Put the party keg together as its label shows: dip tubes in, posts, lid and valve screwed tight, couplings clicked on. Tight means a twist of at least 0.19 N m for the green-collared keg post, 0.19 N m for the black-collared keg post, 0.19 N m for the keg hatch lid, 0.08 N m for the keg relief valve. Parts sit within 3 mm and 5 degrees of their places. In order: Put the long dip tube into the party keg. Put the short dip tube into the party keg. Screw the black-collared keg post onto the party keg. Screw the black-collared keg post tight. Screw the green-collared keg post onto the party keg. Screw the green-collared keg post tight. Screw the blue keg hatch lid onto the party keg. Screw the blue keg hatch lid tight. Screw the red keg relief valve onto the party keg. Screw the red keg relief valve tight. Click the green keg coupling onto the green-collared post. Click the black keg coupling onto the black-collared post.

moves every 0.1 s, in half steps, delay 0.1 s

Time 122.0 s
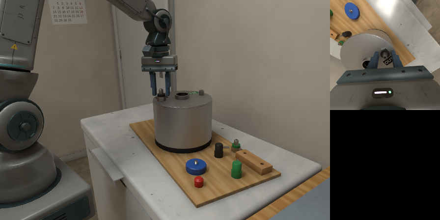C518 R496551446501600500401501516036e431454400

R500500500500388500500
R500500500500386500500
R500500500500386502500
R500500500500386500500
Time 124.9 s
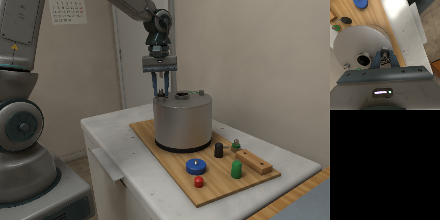C518 R496551446501600500400501495025e432454399

R500500500500508500500
R500500500500500500500
hold
hold
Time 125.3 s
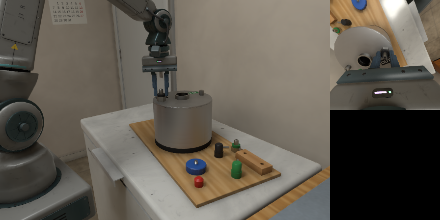C518 R496551446501600500400501498025e432454399

hold
hold
R500500500500498500513
hold
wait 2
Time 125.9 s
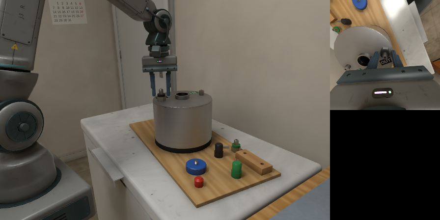C518 R495551446501600500400501497038e432454399

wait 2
R500498500
R500486500
R502470500
R510450496500486500500
R523436492500468500500
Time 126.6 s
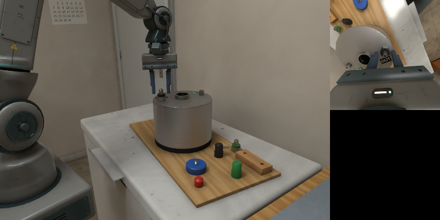C518 R496548446501600500400501497038e431453398

R543454489500442500500
R558486485500418500500
R568510483500406500500
R570516481500404500500
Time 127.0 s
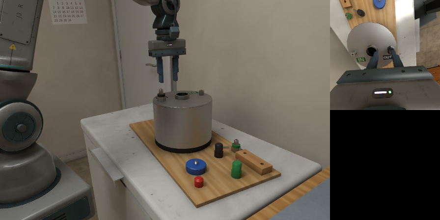C518 R504539444501600500410501457038e434454397

R568518479500404500500
R568518481500404500500
R568518481500404500500
R568516481500402500500
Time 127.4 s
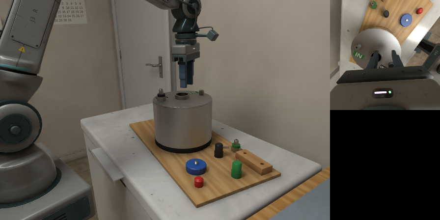C518 R521543439500600500468500405038e448459399

R568516481500402500500
R568518481500404500500
R568520481500404500500
R568522481502404500500
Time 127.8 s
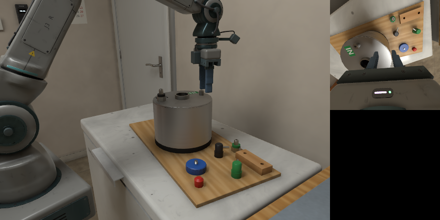C518 R535547435500600500538500408038e461465399

R564544482502410498500
R558572483500416498500
R552590486500424500500
R548592486500430500500
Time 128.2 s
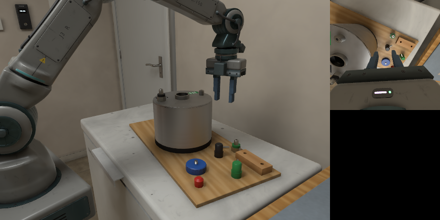C518 R547556432500600500583499444038e471472397

R539586488502444498500
R527574492502460498500
R515556496500478500500
R506536499500490500500
